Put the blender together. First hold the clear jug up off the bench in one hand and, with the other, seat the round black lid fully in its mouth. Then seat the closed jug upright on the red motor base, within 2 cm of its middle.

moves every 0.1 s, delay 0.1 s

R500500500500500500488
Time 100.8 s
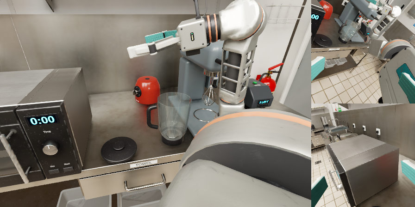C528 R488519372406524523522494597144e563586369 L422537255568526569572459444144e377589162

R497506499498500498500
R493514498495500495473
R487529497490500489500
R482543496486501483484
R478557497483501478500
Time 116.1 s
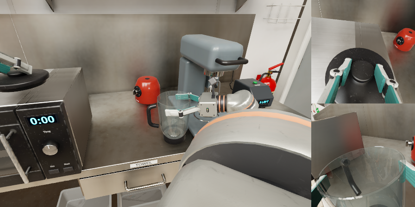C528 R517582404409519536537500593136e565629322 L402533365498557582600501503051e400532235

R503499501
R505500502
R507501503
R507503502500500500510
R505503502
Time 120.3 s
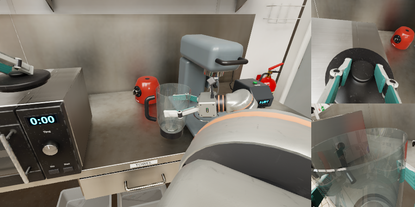C528 R512582399406520529530500595131e566629322 L405533364502557582600501497051e399533234

R452493461500486501500e483505500 L529500490500508500500
R451493459500485501500e484505501 L535500489500509499500
R451491457500485501500e483504503 L542499488500509499500
R451491456500484500500e483503505 L547500487500509500500
R452489455500484500500e482502507 L551501487500509500500
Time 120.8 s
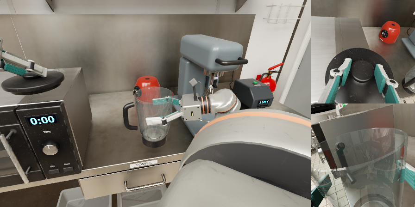C528 R492579383402520510510500600131e559631323 L420533360511557582599500486051e397535233

R452489455500483500500e481501509 L554502486500510500500
R454488455500483500500e480500511 L556504486500510500500
R454487454500483501500e478499513 L558504485500510500500
R456486455500483501500e476498514 L558505485500509500500
R459486455500484501500e475498514 L556506485499509500500
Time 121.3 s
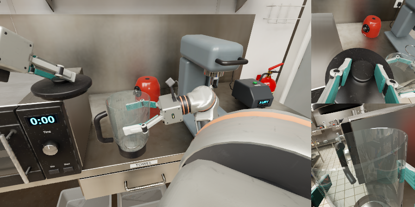C528 R472575364403520486486500599131e550631327 L442535354522557579596501473051e398537234

R464487460500485500500e476497514 L550507487499508500500
R470488466500487500500e478496513 L542507489500507500500
R477490474500490500500e482496510 L532506491500505500500
R484492481500493500500e487497507 L523504493500504499500
R490495488e492499504 L514502496
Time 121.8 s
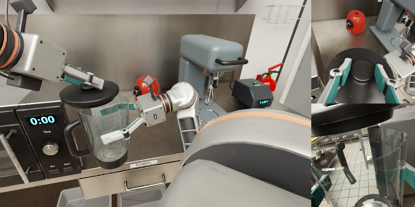C528 R460571351407520470469500595131e542630332 L459537349529557577593501465051e400539236

R496497494500498500500e496500502
L503500499500501500500
R500498500
hold
hold
L500502500
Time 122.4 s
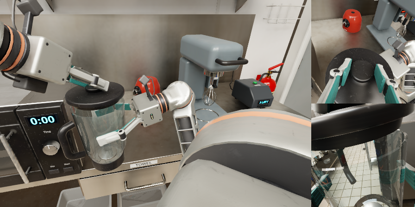C528 R459570350407520468467500595131e541629333 L461538349530557576593500463051e400539236

R500499500499500501500 L501504499
L501508499
L501510499
R500498499 L501512499
L501513499
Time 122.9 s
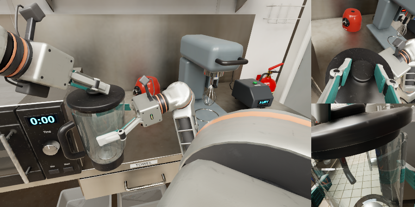C528 R459570350407519468467500595131e541630332 L461541349530557576593500463051e399541236

L500514500
L500514500
L500515500
L500518500
L500519500
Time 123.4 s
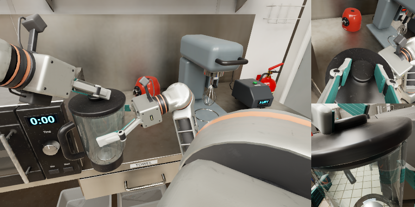C528 R459571350407519468467501594131e541630331 L461544349530556577593501463051e398545235

L500519500
L501519500e500511500
L501520500e501512501
hold
hold
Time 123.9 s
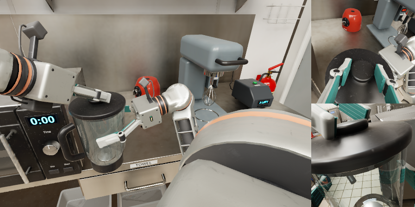C528 R458572350407519468467500594131e541631331 L461546349531554578593501463051e398548235

hold
L501520500
L501521500
L500522500
L500522501
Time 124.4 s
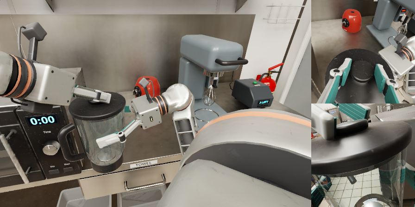C528 R458572350407519468467500594131e541630331 L461546349531553579593502463051e397548235

L501522501495499501500
hold
hold
hold
L501514501
L501508501
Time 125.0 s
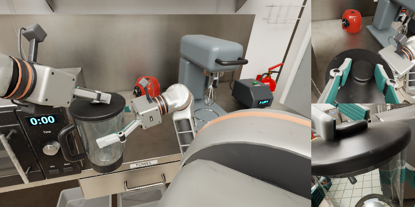C528 R458572350407519467467501594131e541630331 L461546349531553579593502463051e397548235

L501502502
L501498502
L501496502
L500495501
L500496501
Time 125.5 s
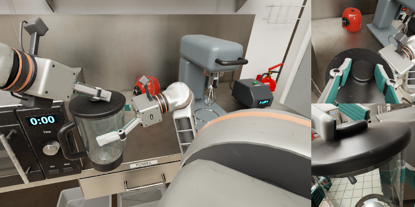C528 R459570350407519467467501594131e540630332 L461544349530556577593501463051e399544236

hold
hold
hold
R500502499 L500498500
L500497500
hold
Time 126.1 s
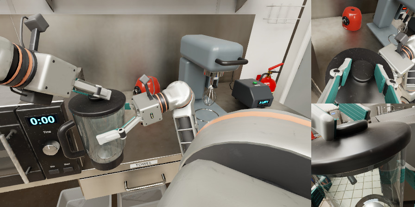C528 R459569350407518467467501594131e540629333 L461544349530557576593501463051e399543236

hold
L499498501500499500527
hold
L499499501
L499499500
R501502502501501500500 L498495497
R502501507501503500500 L497490494
R506499520500507500500 L495486491
R510495533499510500500 L496486488
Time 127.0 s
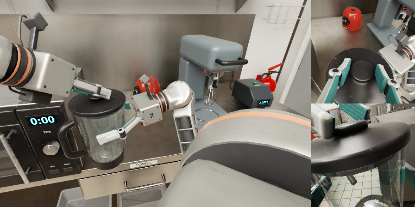C528 R459570351407519469469499595131e541629332 L460542348530557577593501463074e399542235

R513491548499514500500e505493513 L495487488
R515488558500517500500e504491517 L495488487
R516486564500520500500e503490518 L495489487
R516485566500521500500e503489518 L494491487
R516483567500522500500e502488518 L494493488
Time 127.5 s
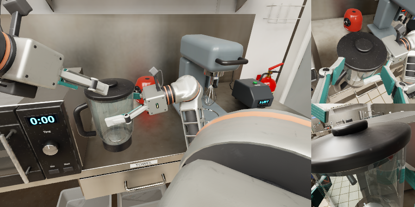C528 R465566372402519490490500599131e544626339 L458537343529557577593501464078e396539232

R515483567500522500500e500487519 L494495488
R515482567500522500500e499487519 L494496488
R514482567500522501500e498486519 L493497489
R514482568500523501500e496486519 L494498489
R513482568500523501500e495485519 L494499490
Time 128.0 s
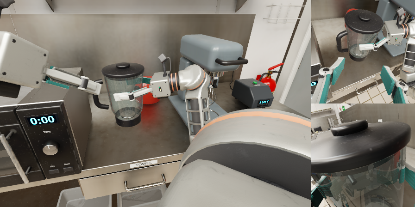C528 R471559400404519520520500598131e543620347 L456535339529557577593501464078e392539229

R513482567500523500500e501483519 L495500490
R512482567500522500500e513479520 L495500491
R512483567500522500500e519477520 L496501492
R512484568500522501500e524475521 L496501493
R512485568500522501500e525473521 L497502494
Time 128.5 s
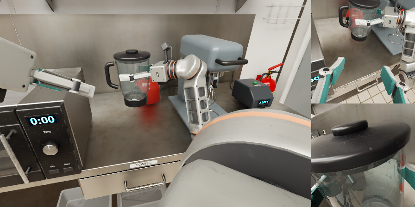C528 R476553431416519551552501585131e548611355 L453535335529557577593501464078e390540226

R511485567500521500500e523470522 L498501495
R512486567501520500500e518468522 L499500497
R512487567501519500500e515465522
R511488568501518500500e513463522
R511489568501517500500e509461522
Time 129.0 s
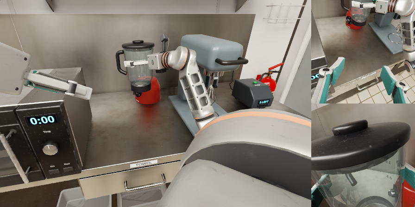C528 R480548456432519571572501569131e555598364 L453535334529557577593501464078e389540225

R511491568501516500500e506459521 L500500499
R512492567501515500500e498461520
R512494566500513500500e494459520
R512495565500511500500e485462519
R511496559
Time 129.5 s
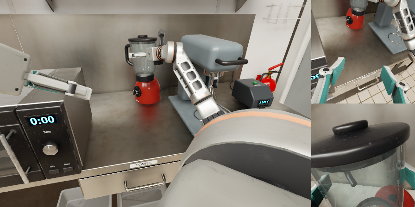C528 R484546484448519583585501553131e554582373 L453535334529557577593501464078e389540225

R510496551501504500500
R508496538
R506497527
R503497515
R501497507
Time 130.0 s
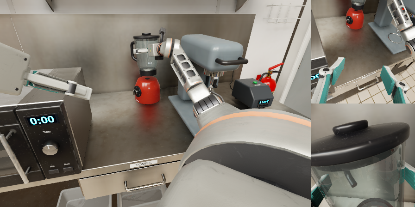C528 R487546503452519586587501549131e546573377 L453535334529557577593501464078e389540225

hold
hold
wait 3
R501496498
L500499498
R501496498
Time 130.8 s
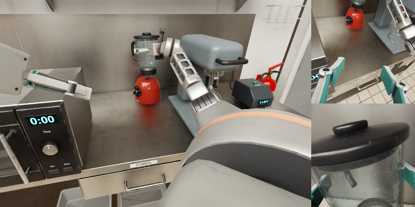C528 R488546504452519586587501548131e545572377 L453535334529557577593501464078e389540225

hold
hold
hold
R499503499502500501500
R499508500504500502500
R498514500505500503500
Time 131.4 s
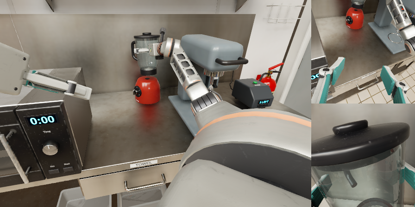C528 R487547504452517586587500548131e545574377 L453535334529557577593501464078e389540225

R499515500505500503500
R500514500504500502500
R501512499
R500509499
R500507499
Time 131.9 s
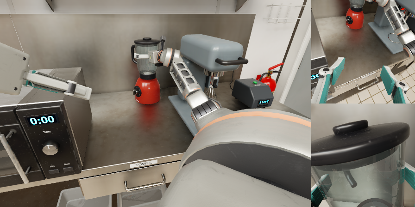C528 R487553504452511587587500549131e546580375 L453535334529557577593501464078e389540225

R500504499
R500502499
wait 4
R500499499
R500500499 L500500499
hold
hold
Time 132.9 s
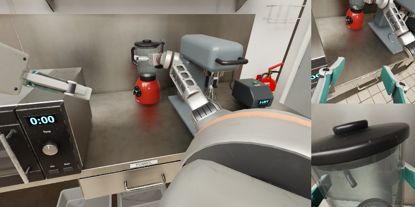C528 R487555504452511587587500549131e546581374 L453535334529557577593501464078e389540225

R500500499500500500513
hold
R500499499
R500499499
R503500495
R506500489
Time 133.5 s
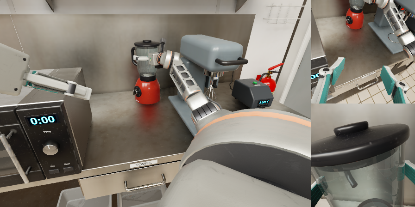C528 R488555503452511587587500549144e547581374 L453535334529557577593501464078e389540225

R511500480
R515499473
R517500464e530524483
R518500457
R515500451
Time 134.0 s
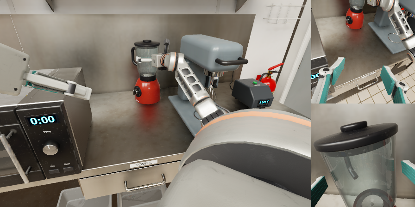C528 R493555492452511587587500549144e557589369 L453535334529557577593501464078e389540225

R510501450
R504501454
R499501460
R496501469
R496501477
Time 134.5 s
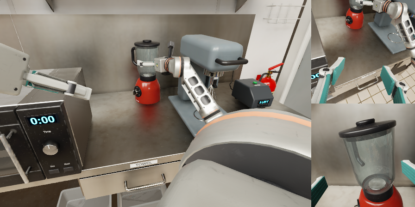C528 R495555474452511587587500548144e564598361 L453535334529557577593501463078e389540225

R497501487
R498500494
hold
hold
hold
hold
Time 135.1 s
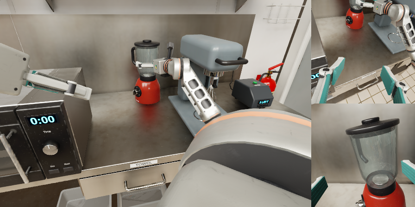C528 R494555471452511587587500549144e565600360 L453535334529557577593501464078e389540225

hold
hold
R500501501
hold
hold
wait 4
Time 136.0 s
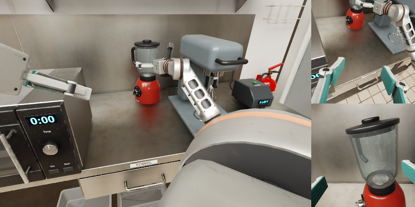C528 R494555471452511587587500549144e565600360 L453535334529557577593501464078e389540225

hold
hold
hold
hold
hold
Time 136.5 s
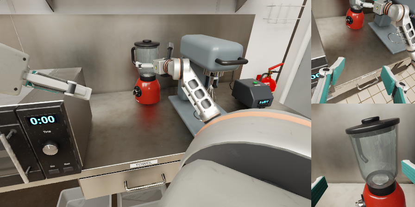C528 R494555471452511587587500549144e565600360 L453535334529557577593501464078e389540225

done
